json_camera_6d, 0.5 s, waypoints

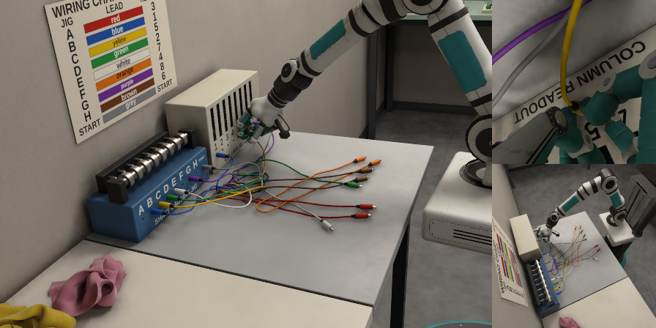R 2 -80 1586, -54 63 55, -77 -64 -1, 18, tips 0 28 100, 26 -8 108, 12 6 140, -10 2 139, -26 -9 108. Camera 666, -8 -90 -43
{"arm": {"position": [0.002, -0.080, 1.586], "rotation": [-0.348, 0.433, -0.832, -0.766, -0.642, -0.014], "gripper": 0.018, "thumb": [0.000, 0.028, 0.100], "index": [0.026, -0.008, 0.108], "middle": [0.012, 0.006, 0.140], "ring": [-0.010, 0.002, 0.139], "little": [-0.026, -0.009, 0.108]}}

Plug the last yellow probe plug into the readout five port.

{"arm": {"position": [0.003, -0.081, 1.585], "rotation": [-0.349, 0.432, -0.832, -0.765, -0.644, -0.013], "gripper": 0.035, "thumb": [0.000, 0.028, 0.100], "index": [0.026, -0.008, 0.108], "middle": [0.017, 0.021, 0.144], "ring": [-0.017, 0.021, 0.145], "little": [-0.026, -0.009, 0.109]}}
